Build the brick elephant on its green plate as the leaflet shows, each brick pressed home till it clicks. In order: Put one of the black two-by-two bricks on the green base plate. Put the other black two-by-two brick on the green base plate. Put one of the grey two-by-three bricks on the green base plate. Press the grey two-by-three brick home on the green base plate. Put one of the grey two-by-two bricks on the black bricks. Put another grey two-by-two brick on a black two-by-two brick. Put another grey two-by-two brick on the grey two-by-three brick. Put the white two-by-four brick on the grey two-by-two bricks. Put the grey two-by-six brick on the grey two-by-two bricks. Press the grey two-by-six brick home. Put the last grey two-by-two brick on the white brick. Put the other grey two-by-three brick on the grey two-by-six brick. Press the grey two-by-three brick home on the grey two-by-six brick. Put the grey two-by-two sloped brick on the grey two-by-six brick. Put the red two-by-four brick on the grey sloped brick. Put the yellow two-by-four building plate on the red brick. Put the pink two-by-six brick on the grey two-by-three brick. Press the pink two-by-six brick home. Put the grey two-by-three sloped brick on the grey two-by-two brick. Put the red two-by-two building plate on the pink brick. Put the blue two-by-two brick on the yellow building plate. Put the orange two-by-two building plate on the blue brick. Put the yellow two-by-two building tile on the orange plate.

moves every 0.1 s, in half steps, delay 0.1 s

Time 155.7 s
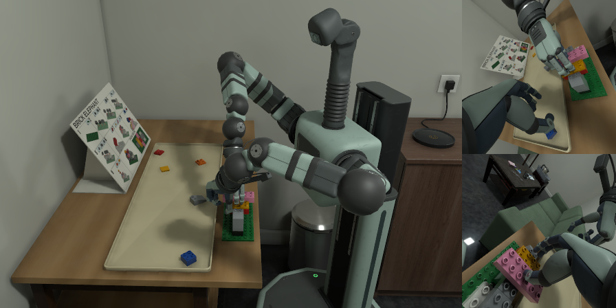C528 R507672506500600501503501400036t512514604i520563605m505563605r492534555e500598596 L496661478500600500556500417036t515489603i514427605m504455589r492466556e567610421

Li504495499m501476502
Lm501488499
Rt501504500
hold
Rt501505500
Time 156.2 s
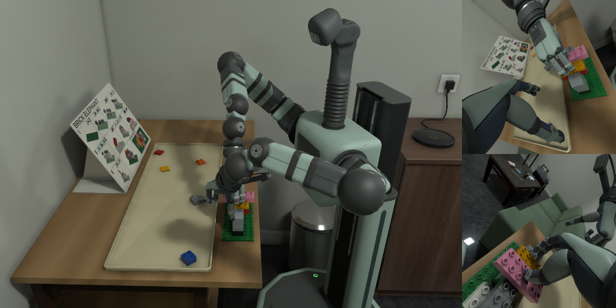C528 R507671506500600501503501400036t512515605i520563605m505563605r492534555e500598596 L496661478500600500556500417081t513510603i520412605m505411605r492466556e567610421

Li500499500
R502516504
R502506504
R502496504e496508507
R501490501
R501482501t500501500
R502478504t500498500
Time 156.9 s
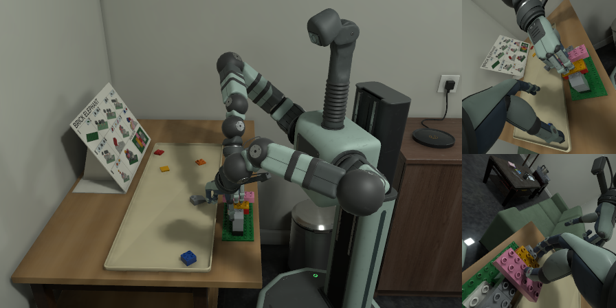C528 R507670506500600501503501400031t513519605i520563605m505563605r492534555e500599597 L496661478500600500556500417081t513510603i520412605m505410605r492466556e567610421

R496480513t499497500
R480486530500504500500
R465492552500506500500t500498500 L499500504
R447496577500508500500 L498500511
R437498594500508500500t500499500 L494498524
